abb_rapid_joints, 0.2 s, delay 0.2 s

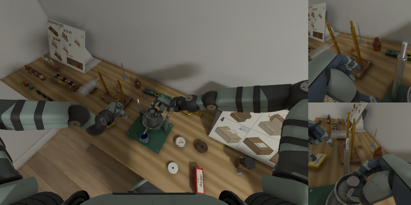R joints 105 38 51 114 5 8 -31, 461 4 160, -24 60 -76, 92 39 1, 20, tips 13 21 104, 20 54 106, 4 54 106, -8 37 47. L joints 108 51 52 135 37 54 15, 466 147 155, 30 -53 -79, -87 -50 0, 44, tips 12 -1 104, 12 -78 105, 5 -37 62, -8 -34 55. Torso joints 820. Base. Head 0 54. Camera 128 1 693, 59 0 -81, 0 -100 0
T_ROB_R: MoveAbsJ [104.7,37.6,51.0,114.2,5.1,8.1,-31.2], vmax, fine, tool0;
T_ROB_R: g_MoveTo 19.7;
T_ROB_R: Set_thumb [13.2,21.4,104.4];
T_ROB_R: Set_index [19.9,53.7,106.1];
T_ROB_R: Set_middle [4.5,53.7,105.5];
T_ROB_R: Set_ring [-8.4,36.5,47.0];
T_ROB_L: MoveAbsJ [107.7,51.4,52.4,135.4,37.5,54.4,15.2], vmax, fine, tool0;
T_ROB_L: g_MoveTo 43.7;
T_ROB_L: Set_thumb [12.3,-1.0,104.5];
T_ROB_L: Set_index [12.5,-77.7,105.3];
T_ROB_L: Set_middle [5.1,-36.9,62.3];
T_ROB_L: Set_ring [-8.1,-33.7,55.4];
Set_torso [819.9];
Set_base [0.0,0.0,0.0];
Set_head [0.0,54.0];

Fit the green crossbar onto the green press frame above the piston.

T_ROB_R: MoveAbsJ [110.3,40.1,51.6,114.0,8.7,5.3,-26.4], vmax, fine, tool0;
T_ROB_R: g_MoveTo 27.4;
T_ROB_R: Set_thumb [12.7,18.6,104.4];
T_ROB_R: Set_index [19.7,60.0,105.6];
T_ROB_R: Set_middle [5.5,59.1,105.5];
T_ROB_R: Set_ring [-8.3,33.9,53.7];
T_ROB_L: MoveAbsJ [107.7,51.4,52.4,135.3,37.4,54.3,15.2], vmax, fine, tool0;
T_ROB_L: g_MoveTo 43.8;
T_ROB_L: Set_thumb [12.3,-0.4,104.2];
T_ROB_L: Set_index [12.5,-77.9,105.3];
T_ROB_L: Set_middle [5.1,-36.9,62.5];
T_ROB_L: Set_ring [-8.2,-33.7,54.8];
Set_base [0.1,0.0,0.0];
Set_head [0.1,53.8];
